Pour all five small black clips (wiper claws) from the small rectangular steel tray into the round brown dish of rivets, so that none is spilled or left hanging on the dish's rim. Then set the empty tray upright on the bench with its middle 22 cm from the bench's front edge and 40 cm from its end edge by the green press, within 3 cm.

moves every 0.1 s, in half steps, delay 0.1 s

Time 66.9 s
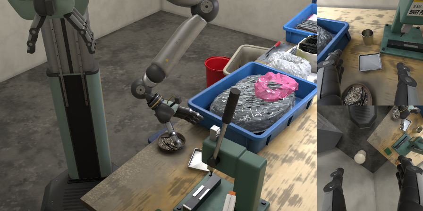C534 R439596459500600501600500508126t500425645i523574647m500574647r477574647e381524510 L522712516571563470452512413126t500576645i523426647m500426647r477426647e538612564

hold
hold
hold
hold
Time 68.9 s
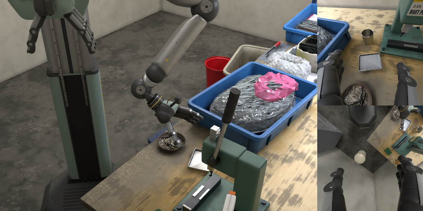C534 R439596459500600501600500508126t500425645i523574647m500574647r477574647e381524510 L522712516571563470452512413126t500576645i523426647m500426647r477426647e538612564

hold
hold
hold
hold
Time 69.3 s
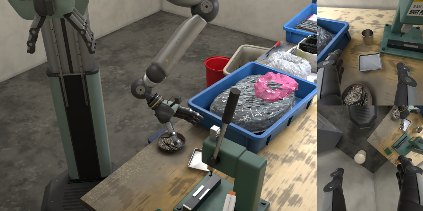C534 R439596459500600501600500508126t500425645i523574647m500574647r477574647e381524510 L522712516571563470452512413126t500576645i523426647m500426647r477426647e538612564

hold
hold
hold
hold
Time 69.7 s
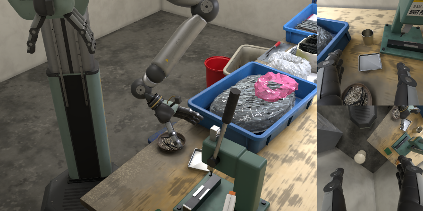C534 R439596459500600501600500508126t500425645i523574647m500574647r477574647e381524510 L522712516571563470452512413126t500576645i523426647m500426647r477426647e538612564

hold
hold
hold
hold
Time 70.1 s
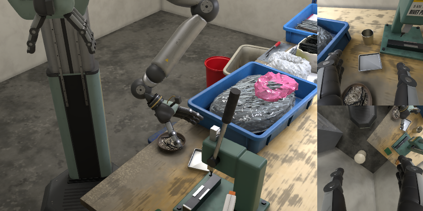C534 R439596459500600501600500508126t500425645i523574647m500574647r477574647e381524510 L522712516571563470452512413126t500576645i523426647m500426647r477426647e538612564

hold
hold
hold
hold
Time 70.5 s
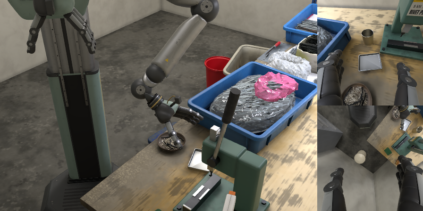C534 R439596459500600501600500508126t500425645i523574647m500574647r477574647e381524510 L522712516571563470452512413126t500576645i523426647m500426647r477426647e538612564

hold
hold
hold
hold
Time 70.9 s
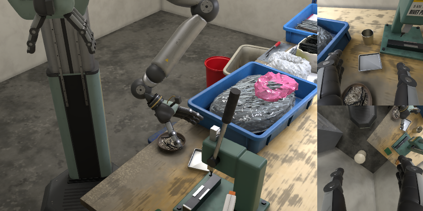C534 R439596459500600501600500508126t500425645i523574647m500574647r477574647e381524510 L522712516571563470452512413126t500576645i523426647m500426647r477426647e538612564

hold
hold
hold
hold
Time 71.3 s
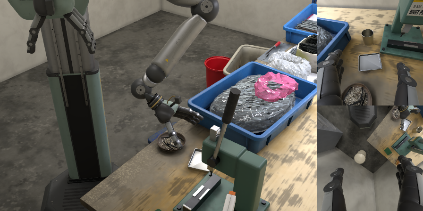C534 R439596459500600501600500508126t500425645i523574647m500574647r477574647e381524510 L522712516571563470452512413126t500576645i523426647m500426647r477426647e538612564

hold
hold
hold
hold
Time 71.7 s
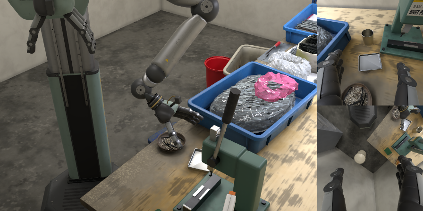C534 R439596459500600501600500508126t500425645i523574647m500574647r477574647e381524510 L522712516571563470452512413126t500576645i523426647m500426647r477426647e538612564

hold
hold
hold
hold
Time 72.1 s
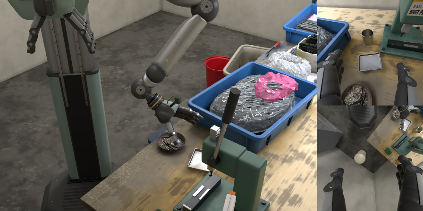C534 R439596459500600501600500508126t500425645i523574647m500574647r477574647e381524510 L522712516571563470452512413126t500576645i523426647m500426647r477426647e538612564

hold
hold
hold
hold
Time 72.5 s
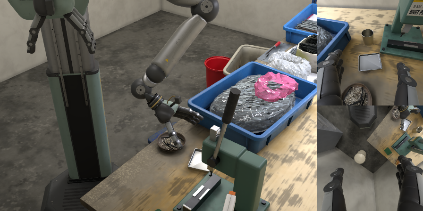C534 R439596459500600501600500508126t500425645i523574647m500574647r477574647e381524510 L522712516571563470452512413126t500576645i523426647m500426647r477426647e538612564

hold
hold
hold
hold
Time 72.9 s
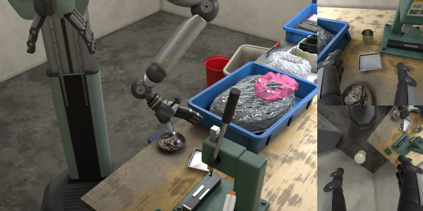C534 R439596459500600501600500508126t500425645i523574647m500574647r477574647e381524510 L522712516571563470452512413126t500576645i523426647m500426647r477426647e538612564

hold
hold
hold
hold
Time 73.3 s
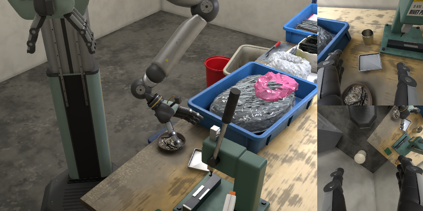C534 R439596459500600501600500508126t500425645i523574647m500574647r477574647e381524510 L522712516571563470452512413126t500576645i523426647m500426647r477426647e538612564

hold
hold
hold
hold
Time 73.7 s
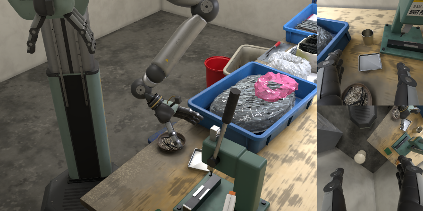C534 R439596459500600501600500508126t500425645i523574647m500574647r477574647e381524510 L522712516571563470452512413126t500576645i523426647m500426647r477426647e538612564

hold
hold
hold
hold
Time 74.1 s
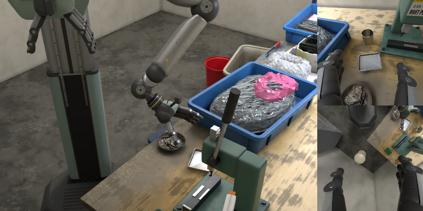C534 R439596459500600501600500508126t500425645i523574647m500574647r477574647e381524510 L522712516571563470452512413126t500576645i523426647m500426647r477426647e538612564

hold
hold
hold
hold
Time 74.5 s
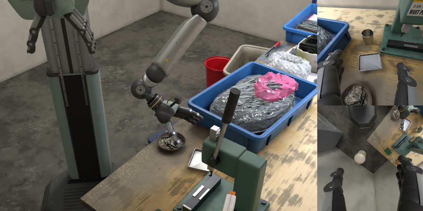C534 R439596459500600501600500508126t500425645i523574647m500574647r477574647e381524510 L522712516571563470452512413126t500576645i523426647m500426647r477426647e538612564

hold
hold
hold
hold
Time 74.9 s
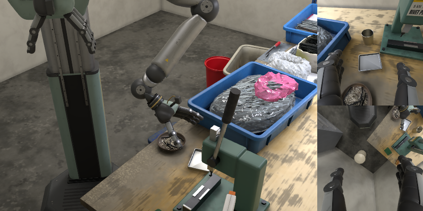C534 R439596459500600501600500508126t500425645i523574647m500574647r477574647e381524510 L522712516571563470452512413126t500576645i523426647m500426647r477426647e538612564

hold
hold
hold
hold
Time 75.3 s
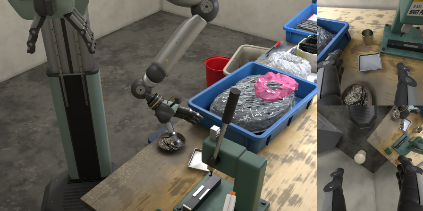C534 R439596459500600501600500508126t500425645i523574647m500574647r477574647e381524510 L522712516571563470452512413126t500576645i523426647m500426647r477426647e538612564

hold
hold
hold
hold
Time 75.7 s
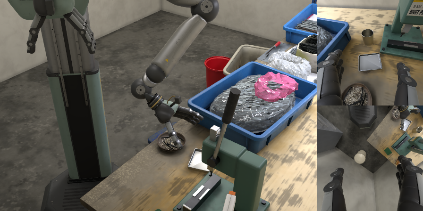C534 R439596459500600501600500508126t500425645i523574647m500574647r477574647e381524510 L522712516571563470452512413126t500576645i523426647m500426647r477426647e538612564

hold
hold
hold
hold
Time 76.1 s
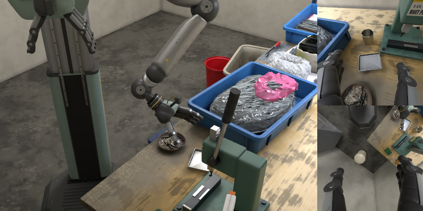C534 R439596459500600501600500508126t500425645i523574647m500574647r477574647e381524510 L522712516571563470452512413126t500576645i523426647m500426647r477426647e538612564

hold
hold
hold
hold
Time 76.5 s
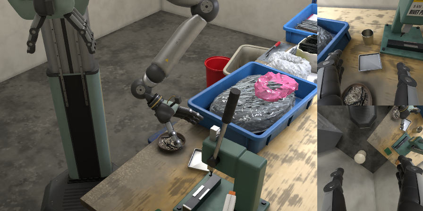C534 R439596459500600501600500508126t500425645i523574647m500574647r477574647e381524510 L522712516571563470452512413126t500576645i523426647m500426647r477426647e538612564

hold
hold
hold
hold
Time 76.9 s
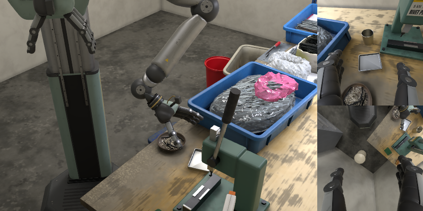C534 R439596459500600501600500508126t500425645i523574647m500574647r477574647e381524510 L522712516571563470452512413126t500576645i523426647m500426647r477426647e538612564

hold
hold
hold
hold
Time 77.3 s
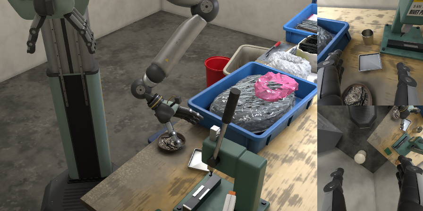C534 R439596459500600501600500508126t500425645i523574647m500574647r477574647e381524510 L522712516571563470452512413126t500576645i523426647m500426647r477426647e538612564

hold
hold
hold
hold
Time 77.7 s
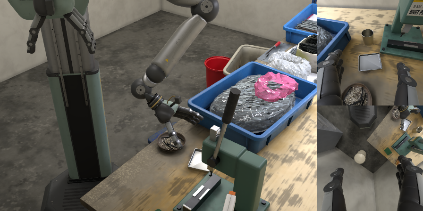C534 R439596459500600501600500508126t500425645i523574647m500574647r477574647e381524510 L522712516571563470452512413126t500576645i523426647m500426647r477426647e538612564

hold
hold
hold
hold
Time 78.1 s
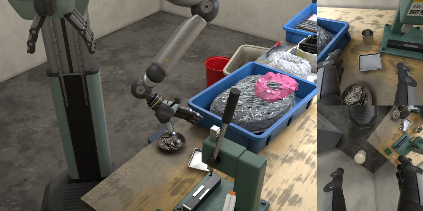C534 R439596459500600501600500508126t500425645i523574647m500574647r477574647e381524510 L522712516571563470452512413126t500576645i523426647m500426647r477426647e538612564

hold
hold
hold
hold
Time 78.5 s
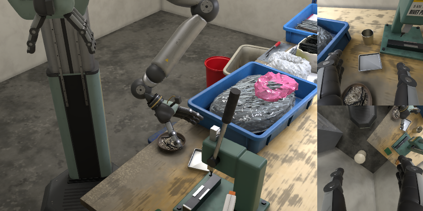C534 R439596459500600501600500508126t500425645i523574647m500574647r477574647e381524510 L522712516571563470452512413126t500576645i523426647m500426647r477426647e538612564

hold
hold
hold
hold
